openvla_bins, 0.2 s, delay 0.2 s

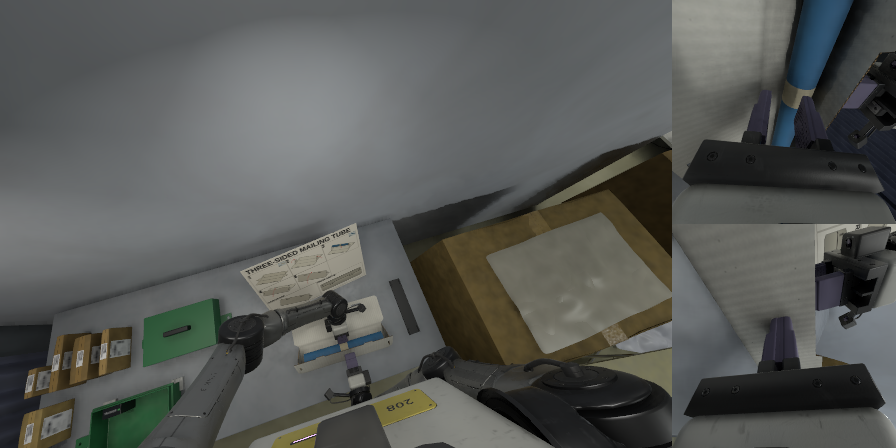R 53 489 821, -22 -61 76, -12 -76 -64, 0. L 21 426 857, 16 87 47, 20 44 -88, 30. Base. Camera 1000, 0 -38 -93

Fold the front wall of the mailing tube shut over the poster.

128 128 128 128 128 128 1 127 113 139 168 118 132 222 128 128 128
